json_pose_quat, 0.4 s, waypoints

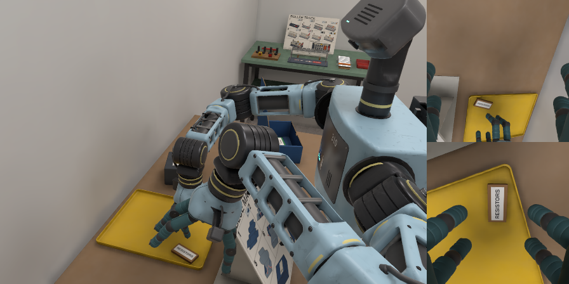R 432 -21 135, 0 0 -100, 50 87 -1, 54, tips 19 -35 131, 19 35 131, -19 35 131, -19 -35 131. L 390 249 330, 35 0 -94, 94 0 35, 112, tips 18 66 131, 19 -65 131, -19 -66 131, -19 66 131. Base. Camera 335 701 795, 5 -87 -49, -100 -8 4
{"right": {"position": [0.432, -0.021, 0.135], "rotation": [0.002, -0.257, -0.966, 0.002], "gripper": 0.054, "thumb": [0.019, -0.035, 0.131], "index": [0.019, 0.035, 0.131], "middle": [-0.019, 0.035, 0.131], "ring": [-0.019, -0.035, 0.131]}, "left": {"position": [0.390, 0.249, 0.330], "rotation": [0.124, 0.696, 0.695, 0.127], "gripper": 0.112, "thumb": [0.018, 0.066, 0.131], "index": [0.019, -0.065, 0.131], "middle": [-0.019, -0.066, 0.131], "ring": [-0.019, 0.066, 0.131]}, "base": [0.000, 0.000, 0.000]}

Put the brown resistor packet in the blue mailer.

{"right": {"position": [0.448, -0.033, 0.076], "rotation": [0.002, -0.266, -0.964, 0.003], "gripper": 0.041, "thumb": [0.019, -0.028, 0.130], "index": [0.019, 0.024, 0.130], "middle": [-0.019, 0.025, 0.130], "ring": [-0.019, -0.024, 0.130]}, "left": {"position": [0.390, 0.250, 0.329], "thumb": [0.018, 0.066, 0.132], "index": [0.019, -0.066, 0.131]}}
